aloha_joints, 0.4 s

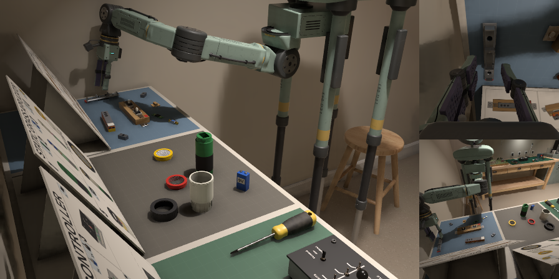R joints -15 106 87 80 -91 -92 103, 805 -245 910, 25 5 -97, -20 98 0, 38. Torso joints 584. Camera 939 1224 1404, -31 -83 -45, -94 35 0
[-0.262, 1.847, 1.515, 1.400, -1.581, -1.613, 1.795, 0.31, 0.584]

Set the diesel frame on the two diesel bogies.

[-0.265, 1.833, 1.521, 1.404, -1.568, -1.603, 1.794, 0.31, 0.584]
